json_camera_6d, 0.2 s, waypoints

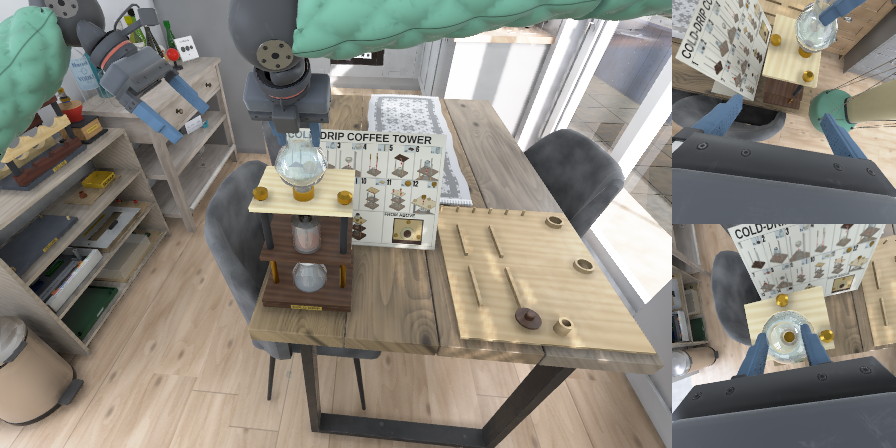R -61 -143 547, 4 32 95, 100 6 -6, 45. L -262 -186 589, 64 61 47, -8 66 -75, 110. Base. Camera 646, 0 -75 -66
{"right": {"position": [-0.061, -0.143, 0.547], "rotation": [0.072, -0.946, 0.317, 0.997, 0.057, -0.058], "gripper": 0.045}, "left": {"position": [-0.262, -0.186, 0.589], "rotation": [0.763, -0.445, -0.469, -0.077, 0.658, -0.749], "gripper": 0.110}, "base": [0.000, 0.000, 0.000]}

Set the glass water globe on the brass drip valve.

{"right": {"position": [-0.061, -0.142, 0.548], "rotation": [0.073, -0.946, 0.317, 0.997, 0.057, -0.057], "gripper": 0.036}, "left": {"position": [-0.262, -0.186, 0.589], "rotation": [0.763, -0.445, -0.469, -0.077, 0.657, -0.750], "gripper": 0.110}, "base": [0.000, 0.000, 0.000]}
